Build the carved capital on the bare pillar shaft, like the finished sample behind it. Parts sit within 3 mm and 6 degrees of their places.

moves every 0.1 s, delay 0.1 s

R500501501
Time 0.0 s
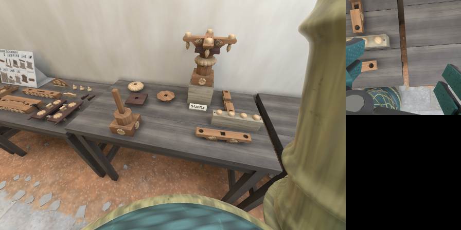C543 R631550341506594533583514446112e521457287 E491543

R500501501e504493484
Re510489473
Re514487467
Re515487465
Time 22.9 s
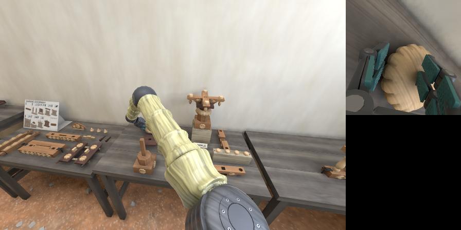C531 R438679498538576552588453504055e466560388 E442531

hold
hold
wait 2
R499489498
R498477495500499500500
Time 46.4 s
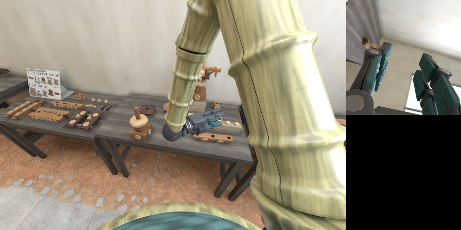C542 R552601359593500538500400500047e523483328 E489541

R484502519499494502487
R476505529498490503500
R471509536498487504500
R467513540498486504500
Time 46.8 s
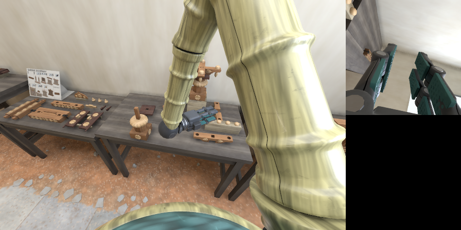C542 R544603369588504548504400502034e521483328 E489541

R466516540497486504500
R466519541497485503500
R467521541498485503500
R468523540497486503500
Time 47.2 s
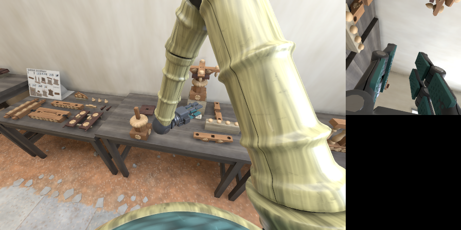C542 R530610387576510564508401507034e518488331 E489541

R468524539497487503500
R469526538497487503500
R470528537497487503500
R470530537497487503500
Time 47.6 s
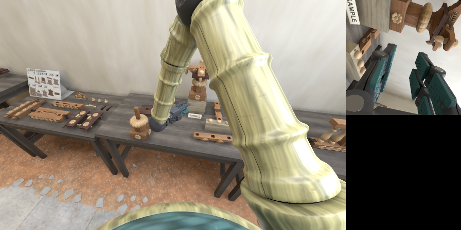C542 R515623406561517578510401513034e514499340 E489541

R471531537497488502500
R472532537497488502500
R473533535497488502500
R474535534496488502500
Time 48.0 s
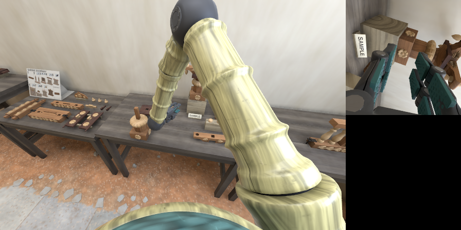C542 R504634421549521585510402518034e512509345 E489541

R475536534496488502500
R476537534497488502500
R478538533497489502500
R481536530497490501500
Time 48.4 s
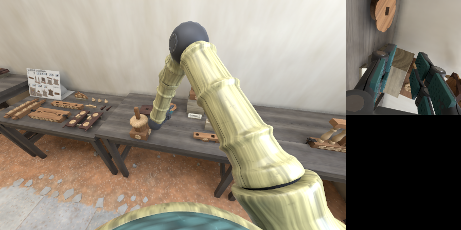C542 R493650436534526590509404525034e511523352 E489541

R484533527497491501500e498530511
R488529522498493501500
R492525518498495501500
R496521516
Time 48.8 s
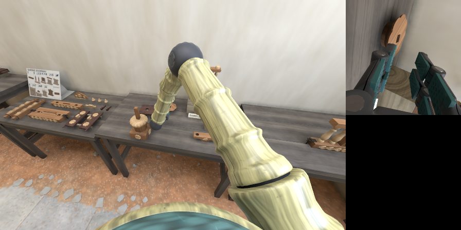C542 R487664447523530593507404529034e510536357 E489541

R499517513500498500500
R500510507
hold
hold
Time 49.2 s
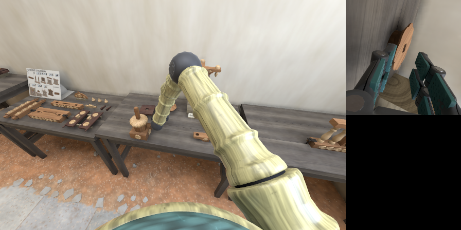C542 R486670452521530593507405529034e510544360 E489541

hold
hold
hold
R502506506500500500494
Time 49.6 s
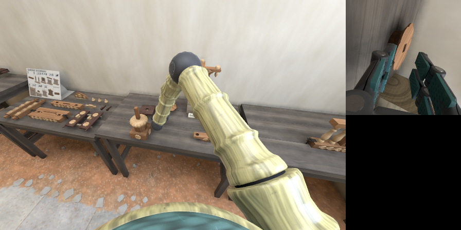C542 R486670452521530593507405529034e510544360 E489541

R504512512
R505515515
R504512516
R504508516
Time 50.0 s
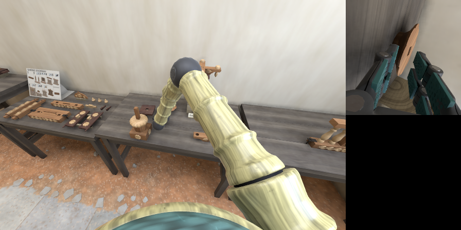C542 R488675458521530593507405529028e512551362 E489541

R504505516500500500500
R504504513
R502503510
R501501507
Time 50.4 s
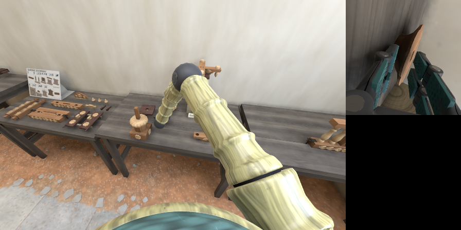C542 R489677463521530593507405530028e513554363 E489541

R502501506
hold
R500501501
R499500500500500500472
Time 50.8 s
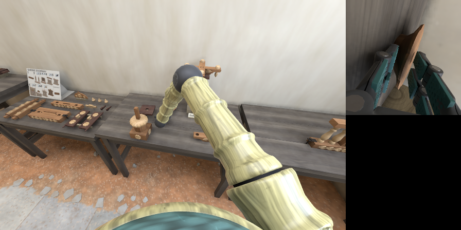C542 R490678466521530593507405529028e514556364 E489541

hold
hold
hold
hold
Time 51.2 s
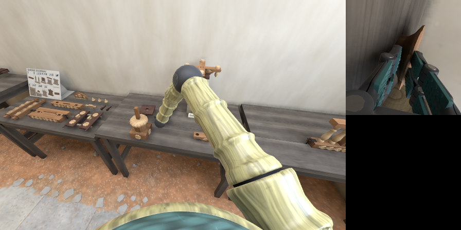C542 R490678466521530593507405530018e514556364 E489541

hold
R500488499
R499476498e499476495
R496463493500496500500e502463493
R492456488500491500500e506453490
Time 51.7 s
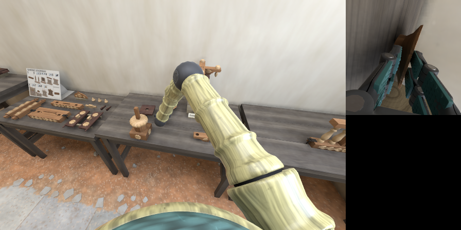C542 R490673465521531593507405530017e514551363 E489541

R490453483500486500500
R488452480500482500500
R486454477500481500500
R486456476501481500500
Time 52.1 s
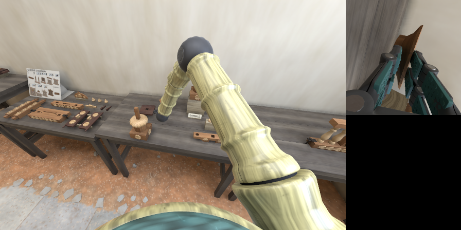C542 R485654458502531595501405531017e519530358 E489541

R484459475501480500500
R484461475500480500500e530463487
R485463474500480501500e532467487
R484465473501480501500
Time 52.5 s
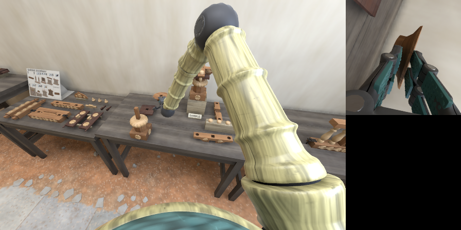C542 R479636448475531592492405530016e530511352 E489541

R484468473501480500500
R484469473500480500500
R484470473500479500500
R484471473500479501500
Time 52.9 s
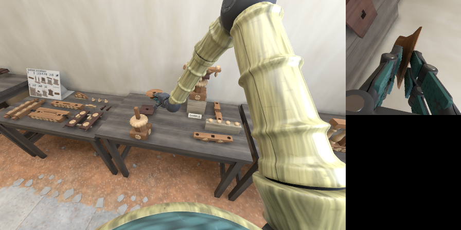C542 R472622436450531581483405526016e545500347 E489541

R485475473500480501500e545495495
R485477473501480501500e545500496
R484480473501479500500e548507499
R485482474500479500500e550514502
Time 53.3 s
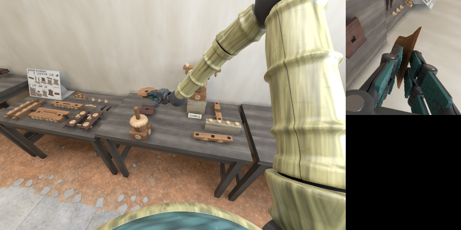C542 R465611424428531563477405520015e564497344 E489541

R486485475500480501500e550521505
R487489476500481501500e547528507
R489495479500482501500e537528508
R492499483500485501500e524524508
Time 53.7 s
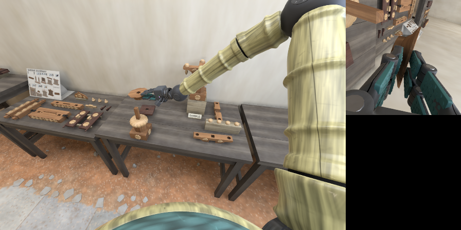C542 R458604412412531536471405512014e587506346 E489541

R493505486500488500500e510517508
R494509489501490500500
R495514492501493501500
R496517495
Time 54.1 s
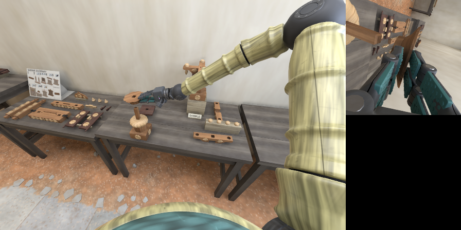C542 R456607407408531522470405507013e589511348 E489541

R498511497
R500503499
hold
hold
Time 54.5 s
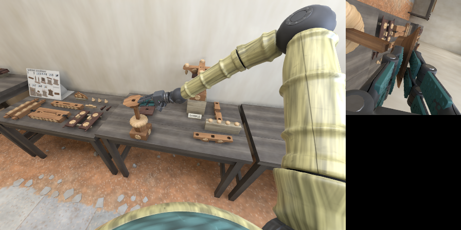C542 R455611405407530520470405506013e588514350 E489541

R500502500500499502500
R501504501500497504500
R502505501501496504500
R502506500501496504500
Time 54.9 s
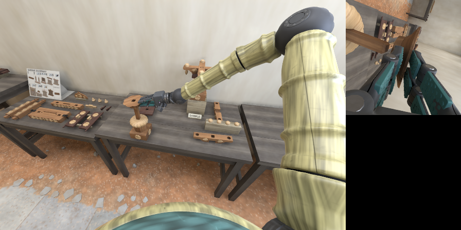C542 R455612406406528518473404506013e588516351 E489541

R502505499500497504500
R502505500500497504500e504513505
R502505500501497504500
R501506500
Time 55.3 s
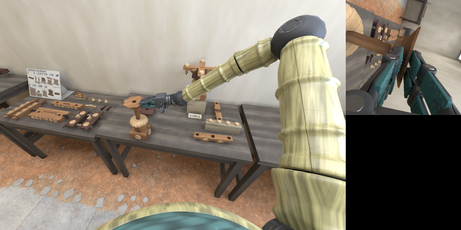C542 R456615406403523513478403503013e588520353 E489541

R500506500
R499506500
R500507500
R500507500
